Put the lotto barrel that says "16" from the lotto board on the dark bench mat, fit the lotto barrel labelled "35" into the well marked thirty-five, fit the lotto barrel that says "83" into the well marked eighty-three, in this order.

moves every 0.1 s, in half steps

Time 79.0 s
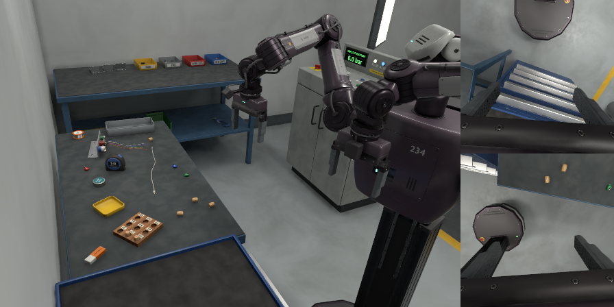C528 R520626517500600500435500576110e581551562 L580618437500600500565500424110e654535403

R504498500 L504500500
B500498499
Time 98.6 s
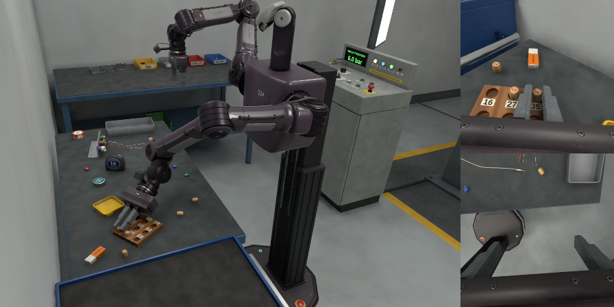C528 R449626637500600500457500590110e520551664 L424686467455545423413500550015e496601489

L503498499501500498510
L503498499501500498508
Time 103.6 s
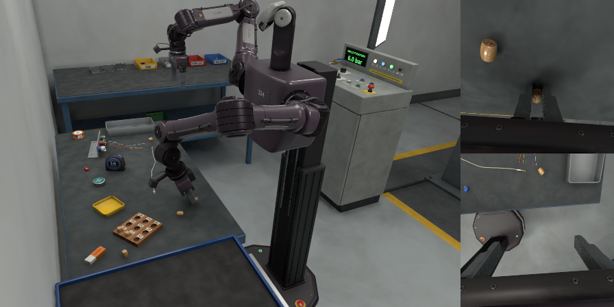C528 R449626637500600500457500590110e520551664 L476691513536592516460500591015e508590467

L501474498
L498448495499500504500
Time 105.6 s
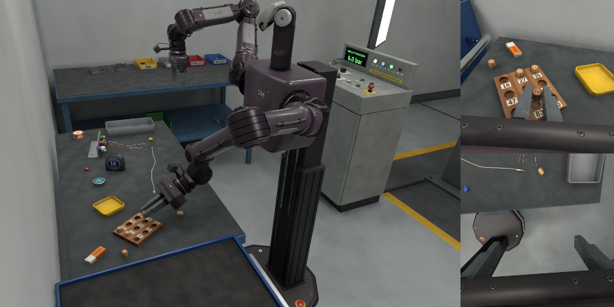C528 R449626637500600500457500590110e520551664 L440680479423545455450500586015e517592457

hold
L503516499
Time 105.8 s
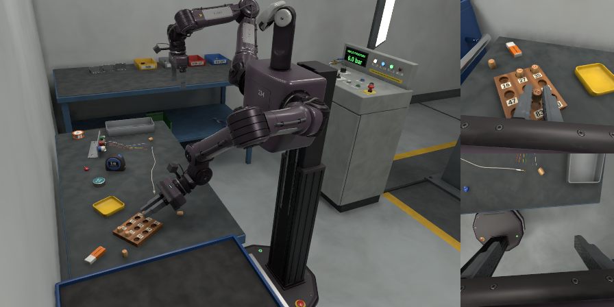C528 R449626637500600500457500590110e520551664 L440680479423545455450500586015e516592457

L503528499
L504526501
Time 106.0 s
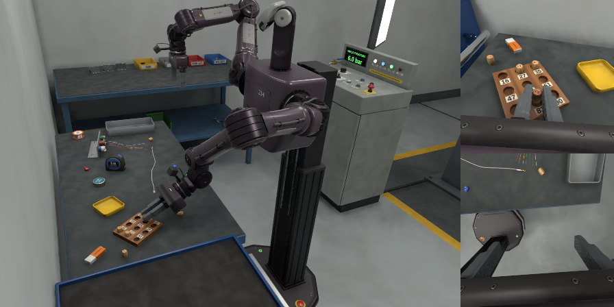C528 R449626636500600500457500590110e520551664 L440684479423545455450500586015e515593458

L504520501
hold
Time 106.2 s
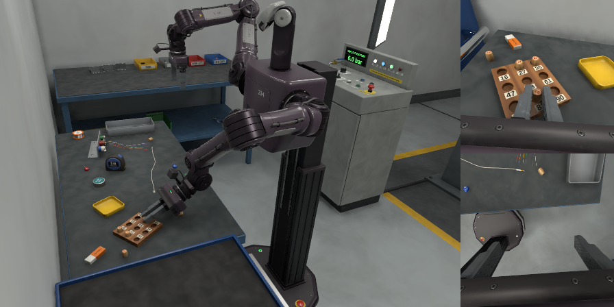C528 R449626637500600500457500590110e520551664 L440686479423545455450500586015e514594459

L503502499
hold
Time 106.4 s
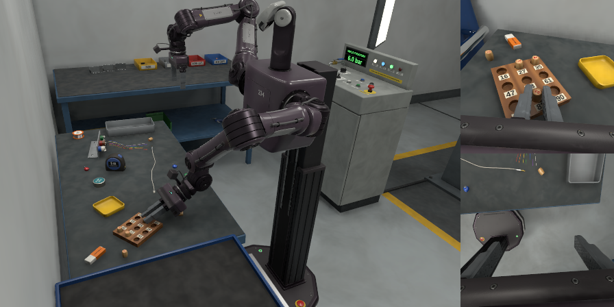C528 R449626637500600500457500590110e520551664 L440686479423545455450500586015e514594459

L503498499
L503498499500500500510
L503498499500500500509
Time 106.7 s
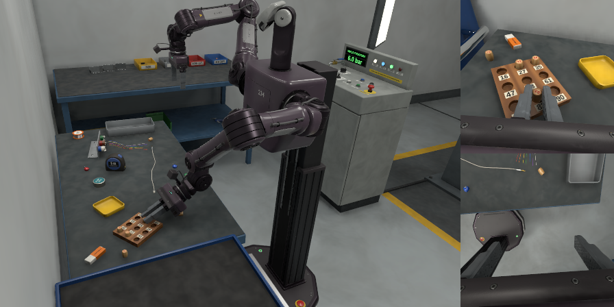C528 R449626637500600500457500590110e520551664 L440686479423545455450500586015e514594459

hold
hold
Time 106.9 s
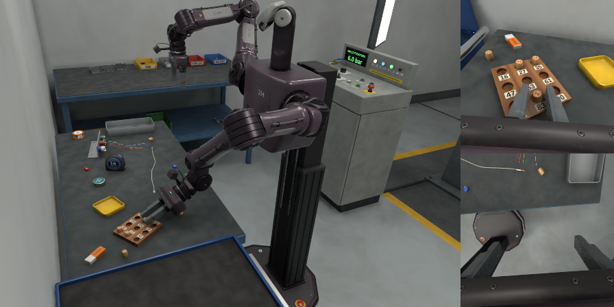C528 R449626637500600500457500590110e520551664 L440686479423546455450500586024e514594459

hold
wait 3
L503480499
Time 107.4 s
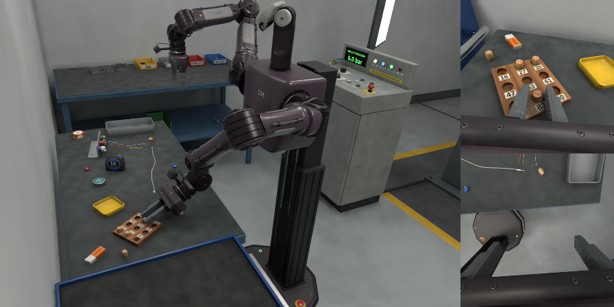C528 R449626637500600500457500590110e520551664 L440686479423546455450500586024e514594459

L503460499
L502440501
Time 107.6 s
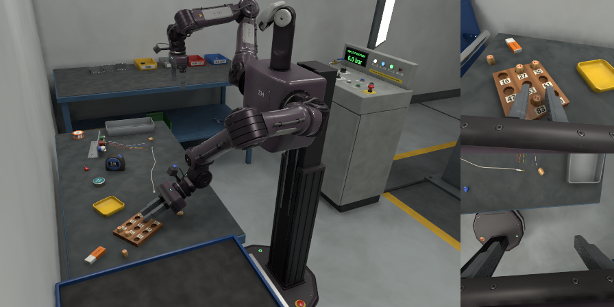C528 R449626637500600500457500590110e520551664 L440682479423545455450500587024e516593458

L503428499
L503420499e525476484
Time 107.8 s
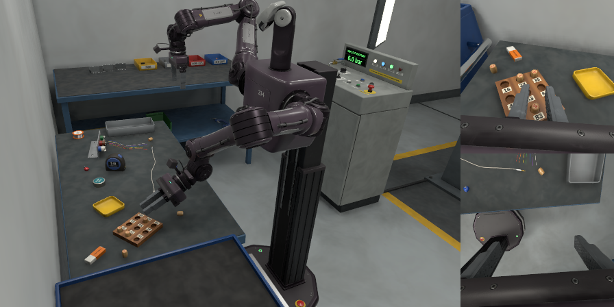C528 R449626637500600500457500590110e520551664 L440674479423546455450500587024e519590455

L503424499e521472491
L502442501
